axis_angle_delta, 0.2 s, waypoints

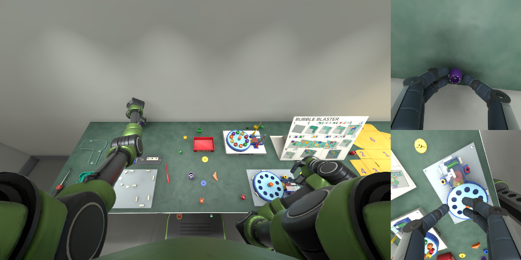R 296 -482 914, 0 0 -100, -94 34 0, 24, tips 0 -21 145, 12 20 146, -12 20 146. L 728 420 779, 14 -4 -99, 0 100 -4, 27, tips 0 23 145, 12 -21 147, -12 -21 147. Base. Head 0 54. Camera 106 0 1565, 58 0 -81, 0 -100 0

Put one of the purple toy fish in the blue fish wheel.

right position: 0.0 0.0 0.0; gripper: 2.4; thumb: 0.0 -0.1 0.0; index: 0.0 0.0 0.0; middle: 0.0 0.0 0.0
left gripper: 1.9; thumb: 0.0 -0.4 0.0; index: 0.0 0.5 0.0; middle: 0.0 0.5 0.0
base: 0.0 0.0 0.0
